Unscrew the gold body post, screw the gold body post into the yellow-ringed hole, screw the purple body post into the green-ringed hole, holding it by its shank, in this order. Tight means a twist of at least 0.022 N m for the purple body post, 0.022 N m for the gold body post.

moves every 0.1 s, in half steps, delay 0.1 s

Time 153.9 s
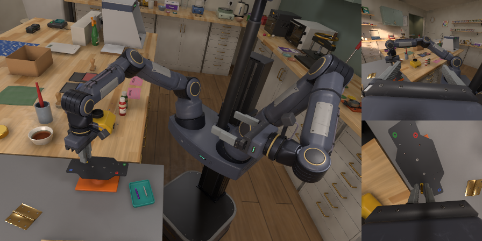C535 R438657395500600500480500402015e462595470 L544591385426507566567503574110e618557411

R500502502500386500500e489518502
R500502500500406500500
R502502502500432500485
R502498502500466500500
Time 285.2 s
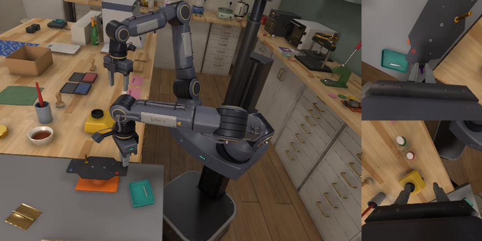C535 R450626472500600500592500460060e504555528 L471658397500600500447500585015e548592383

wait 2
L502500502500476500500
L502500502500448500500
L500500502500418500500e501490508
L502500500500394500500
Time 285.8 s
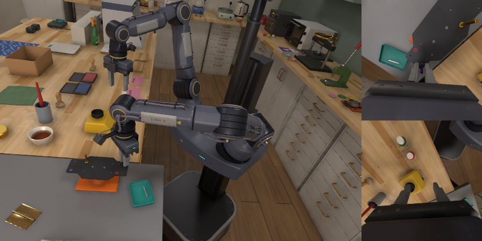C535 R450626473500600500592500460060e504555528 L471658397500600500432500573015e548591384

L502500500500384500500
L502500500500380500500
L502502502500382500500e499484516
L502502500500382500500
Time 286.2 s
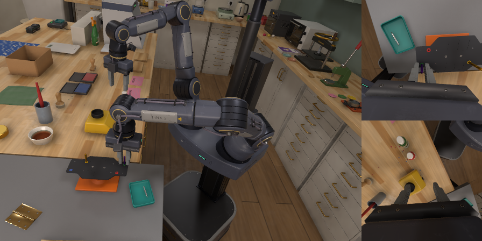C535 R450626473500600500592500460060e504555528 L471658397500600500400500499015e547587387

L502500500500380500500
L502500500498382500500
L502500500500384500500
L502500500500382500500e499486518
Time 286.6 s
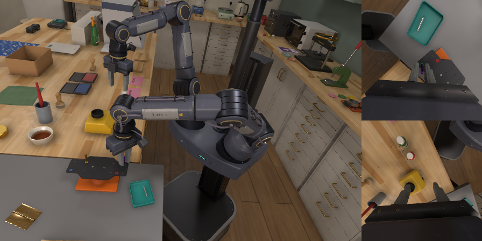C535 R450626473500600500592500460060e504555528 L471658397500600500438500421015e547583392

L502500500500380500500
L500502502500382500500
L502502500500384500500
L502500500500384500500
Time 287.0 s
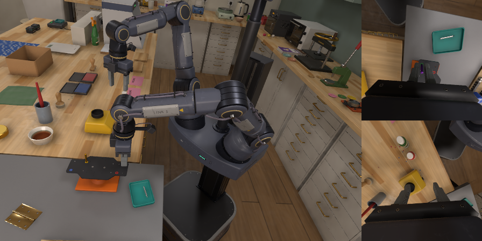C535 R450626473500600500592500460060e504555528 L471658397500600500512500401015e547580396

L502500500500382500500
L502500500500382500500
L502502500500382500500e496490522
L502502502500384500500
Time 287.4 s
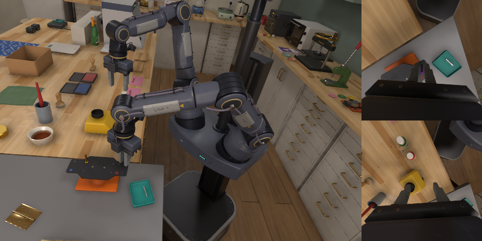C535 R450626473500600500592500460060e504555528 L471658397500600500590500456015e546577402

L502502500500382500500
L502500500500380500500
L502500500500382500500
L502502500500384500500
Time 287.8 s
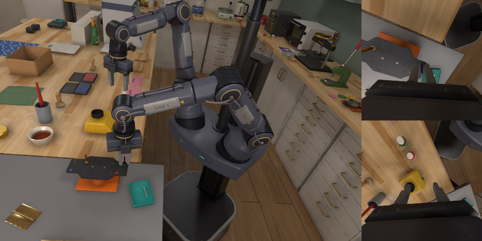C535 R450626473500600500592500460060e504555528 L471658397500600500591500543015e544575408

L502502500498384500500e493496525
L502500500498386500500
L502500500500406500500
L502500502500434502485
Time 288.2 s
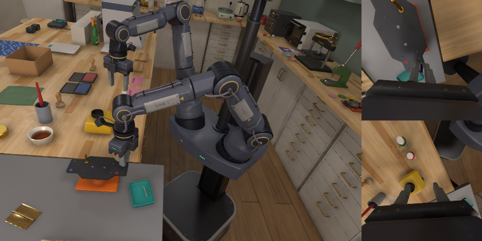C535 R450626473500600500592500460060e504555528 L471658397500600500536500593015e543574414

L502502500500464500500
L502502500500488500500
hold
hold
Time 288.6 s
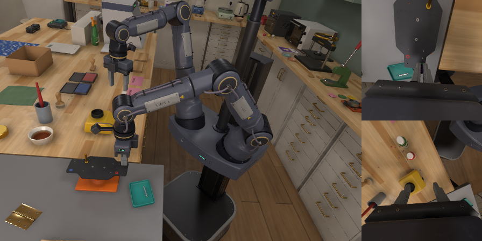C535 R450626473500600500592500460060e504555528 L471658397500600500494500600005e542573417

hold
L502500500500506500500
L502500500500526500500
L502502500500550500500
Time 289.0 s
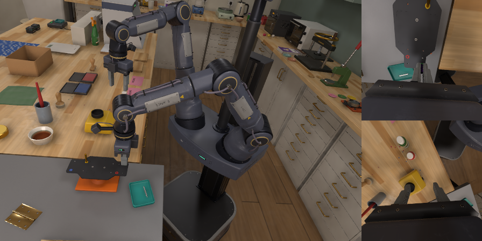C535 R450626473500600500592500460060e504555528 L471658397500600500498500600005e542573417

L502502500500582500500
L502502502500606500500
L502502502502614500500
L502502502502616500500
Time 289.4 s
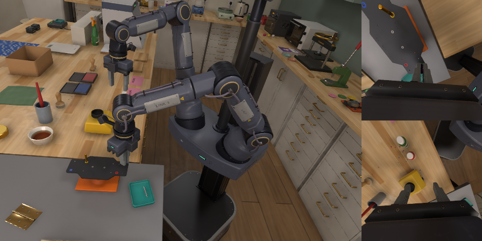C535 R450626473500600500592500460060e504555528 L471658397500600499559500580005e543574413

L502502502500620500500
L502502502500618500500
L502502502502618500500e506514465
L502502502502616500500
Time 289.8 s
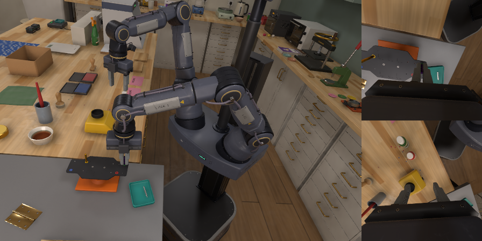C535 R450626473500600500592500460060e504555528 L471658397500600499600500504005e545575407

L502502502500618500500
L502502502500616500500
L502502502500616498500
L502502502500616498500
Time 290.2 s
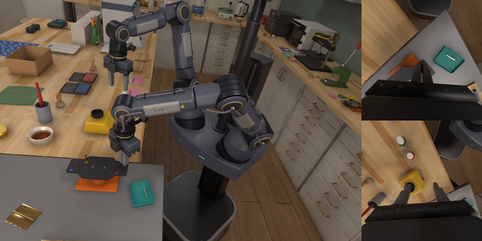C535 R450626472500600500592500460060e504555528 L471658397500600500566500425005e546578400

L502502502502618500500
L502502502502618500500e506518469
L502502500500620500500
L502502500500618500500
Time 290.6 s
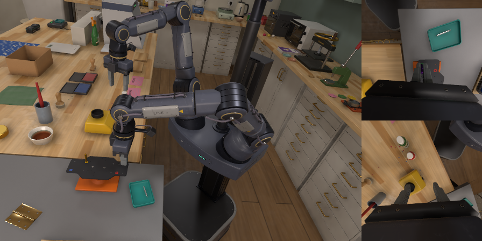C535 R450626472500600500592500460060e504555528 L471658397500600500484500401005e547581395

L502502500500618500500
L502500500500618500500
L502502500500618500500
L502502500500618500500
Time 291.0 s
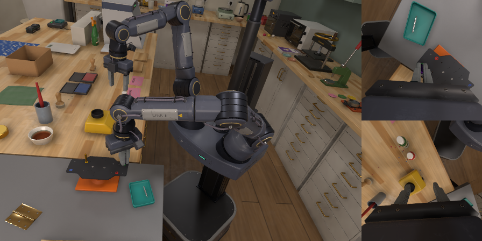C535 R450626473500600500592500460060e504555528 L471658397500600500413500451005e547585390

L502502500500618500500e502522478
L502502500500616500500
L502500500500616500500
L502500500500614500500
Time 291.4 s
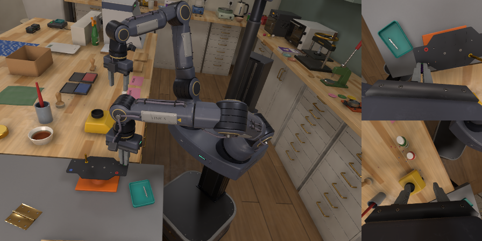C535 R450626473500600500592500460060e504555528 L471658397500600500407500537005e547589386

L502502500500592500500
L502502500500568500510e501516486
L502502500500536500500
L502502500502512500500
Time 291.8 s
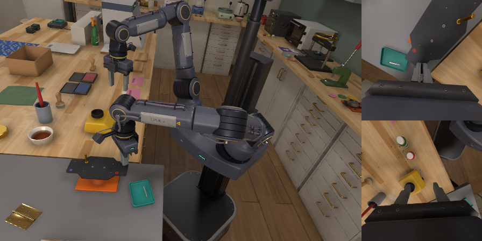C535 R450626472500600500592500460060e504555528 L471658397500600500445500584005e547592383

hold
hold
L502500502
hold
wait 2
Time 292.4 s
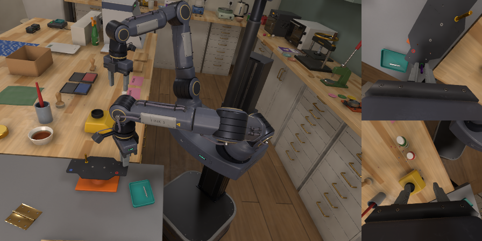C535 R450626473500600500592500460060e504555528 L471658397500600501447500585015e547593382

L500500500498476500500
L500500500498446500500
L502500502500416502500
L504502501500394502500
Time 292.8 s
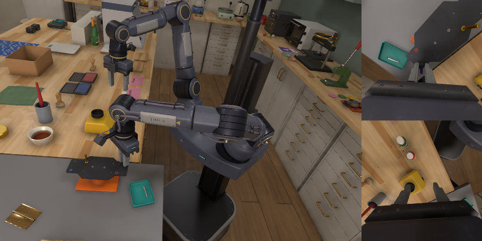C535 R450626473500600500592500460060e504555528 L471658397500600500426500568015e547592383

L502502500500382500500
L502500500500384500500
L502500502500382500500e499486514
L502500500500380500500
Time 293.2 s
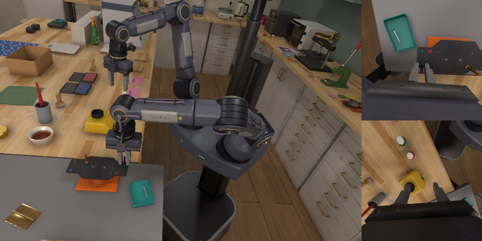C535 R450626473500600500592500460060e504555528 L471658397500600500401500488015e548587387

L500502500500380500500
L502500502500382500500
L502500502500382500500
L502500500500380500500
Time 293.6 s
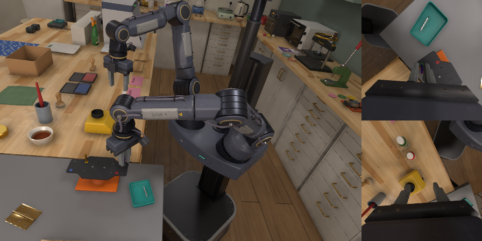C535 R450626473500600500592500460060e504555528 L471658397500600500447500415015e547584391

L502502500500382500500
L502502500500382500500e499488518
L502500500500380500500
L502500500500382500500
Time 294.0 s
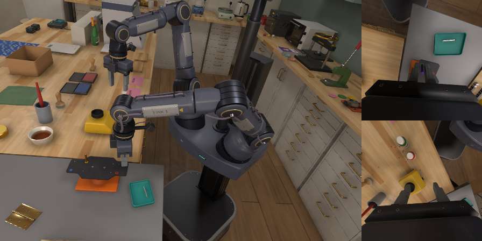C535 R450626473500600500592500460060e504555528 L471658397500600500523500403015e546580396

L502500500500382500500
L502502500500384500500
L502502500500382500500
L502500502500382500500
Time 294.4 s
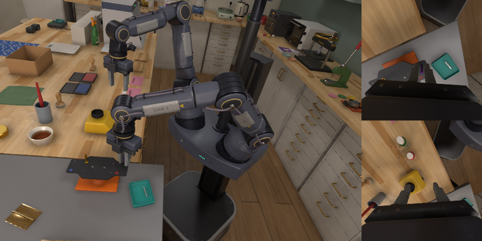C535 R450626473500600500592500460060e504555528 L471658397500600500594500466015e546577402

L502500500498380500500
L502502500498382500500e496492524
L502502500500384500500
L502502500500380500500
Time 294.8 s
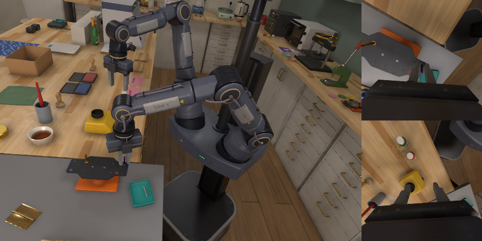C535 R450626473500600500592500460060e504555528 L471658397500600500586500551015e544575408

L502500502500380502500
L502500500500388502500
L502500498500404500500
L502502500500434500485
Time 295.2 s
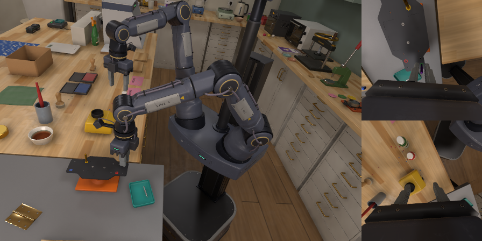C535 R450626473500600500592500460060e504555528 L471658397500600500516500599015e543573414

L502500502500466500500
L502500500500488500500
hold
L502502500500504500500
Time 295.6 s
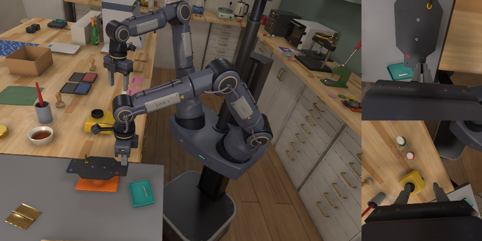C535 R450626473500600500592500460060e504555528 L471658397500600500493500600005e542573417

L502502500500526500500
L502502500500552500500
L502502500500582500500
L502502500500606500500
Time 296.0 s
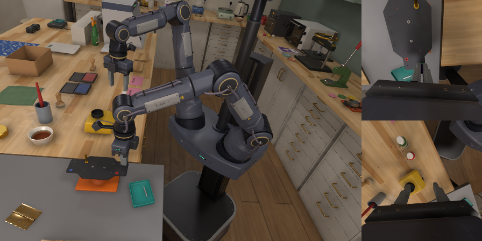C535 R450626473500600500592500460060e504555528 L471658397500600500521500598005e542573415

L502502502500614500500
L502502502500616500500
L502502502502616500500
L502502502502618500500
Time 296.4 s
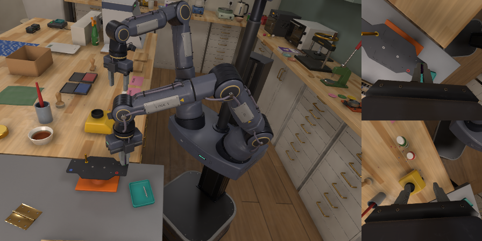C535 R450626473500600500592500460060e504555528 L471658397500600499582500557005e544574410

L502502502500618500500
L502502502500618500500
L502502502502618500500
L502502502502620500500
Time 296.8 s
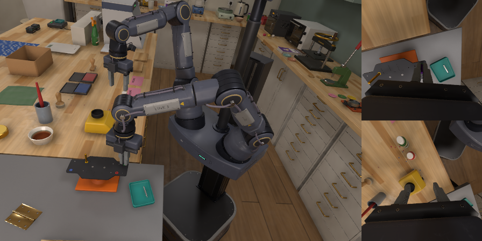C535 R450626473500600500592500460060e504555528 L471658397500600500593500462005e545576404

L502502502500620500500
L502502502500618500500
L502502502500616500500e503520470
L502502500500618500500
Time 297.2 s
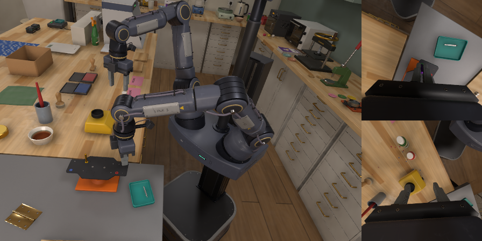C535 R450626473500600500592500460060e504555528 L471658397500600500529500404005e546578398

L502502500500620500500
L502502500500618500500
L502502500500618500500
L502502500500616500500
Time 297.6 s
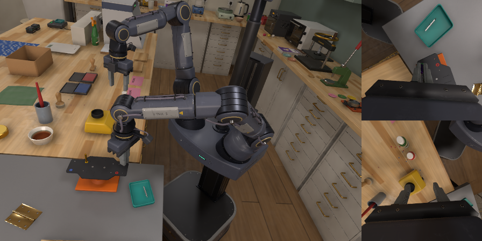C535 R450626473500600500592500460060e504555528 L471658397500600500443500418005e547582393

L502502500500618500500
L502502500500616500500
L502502500500618500500e500522476
L502502500500618500500
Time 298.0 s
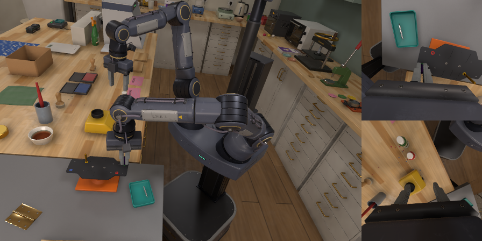C535 R450626473500600500592500460060e504555528 L471658397500600500400500493005e547586389

L502502500500618500500
L502502500500612500500
L502502500500592500500
L502502500500568500510
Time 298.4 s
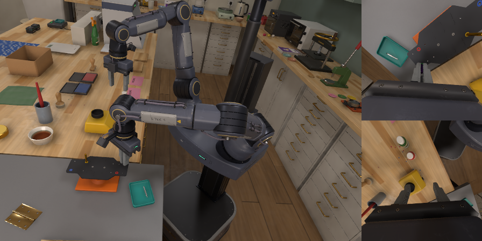C535 R450626473500600500592500460060e504555528 L471658397500600500428500570005e547590385

L502502500500538500500
hold
hold
hold
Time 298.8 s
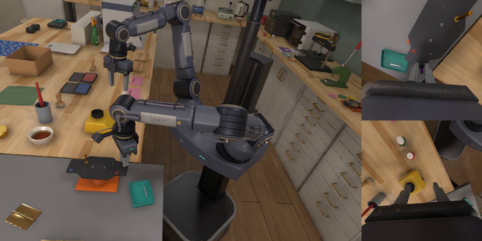C535 R450626473500600500592500460060e504555528 L471658397500600500447500585015e547591384

hold
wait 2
L502500502500476502500
L502500502500446502500e502496502
L502500502500416500500
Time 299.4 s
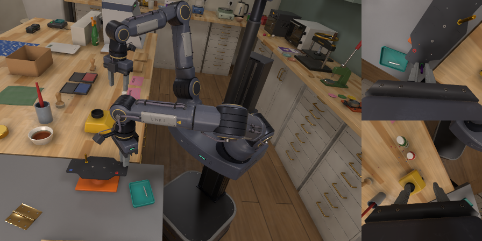C535 R450626473500600500592500460060e504555528 L471658397500600500436500577015e548591384

L500502500502394500500
L500500500500384500500
L502500500500382500500
L502500502500380500500
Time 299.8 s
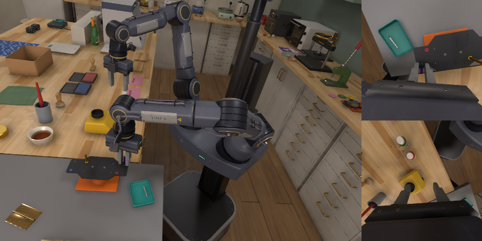C535 R450626472500600500592500460060e504555528 L471658397500600500402500521015e547588386

L502500500500384500500
L502500500500382500500e499486516
L502502500500382500500
L502502500500382500500
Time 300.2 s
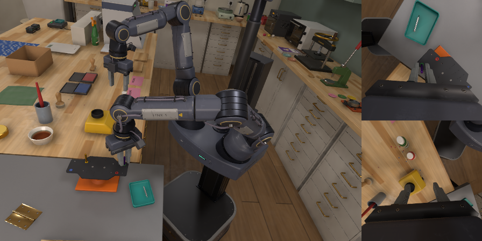C535 R450626473500600500592500460060e504555528 L471658397500600500430500429015e547584391

L502500502500380500500
L502500500500380500500
L502500500500380500500
L502500500500382500500e496488520
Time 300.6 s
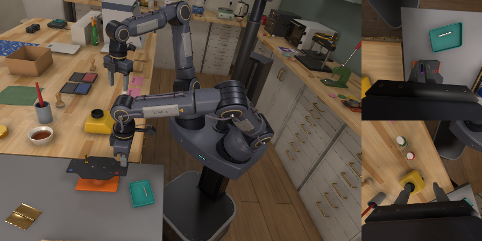C535 R450626473500600500592500460060e504555528 L471658397500600500512500401015e547580396

L502500500500382500500
L502502500500384500500
L502502502500382500500
L502502500500382500500
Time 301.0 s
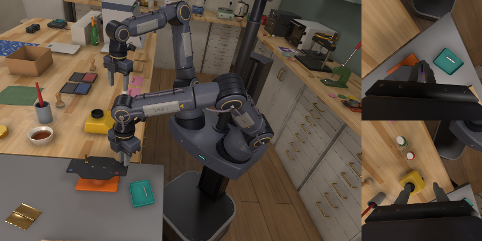C535 R450626473500600500592500460060e504555528 L471658397500600500585500447015e546577401

L502500500500380500500
L502500500500382500500
L502500500500384500500
L502502500500382500500e494494523
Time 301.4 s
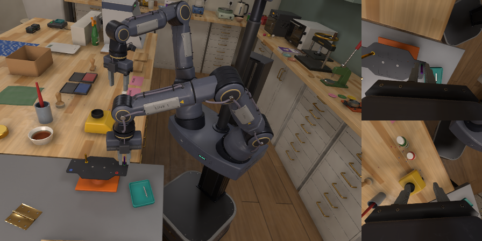C535 R450626473500600500592500460060e504555528 L471658397500600500595500532015e544575407

L502502500500380500500
L502502500500382500500
L502500502498388500500
L502500500498406500500
